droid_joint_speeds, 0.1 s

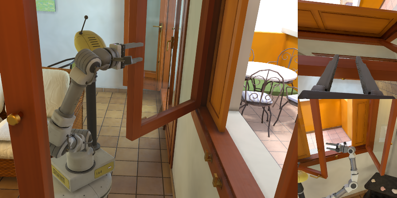R joints -131 -66 -26 69 -23 76 -109, 329 83 1494, -11 99 -2, 0 -2 -100, 44. Torso joints 194. Camera 1052 -615 1719, -64 67 -38, 71 70 5

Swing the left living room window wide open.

[0.10, -0.01, 0.05, 0.37, 0.03, -0.35, 0.16, 0.45, 0.000]
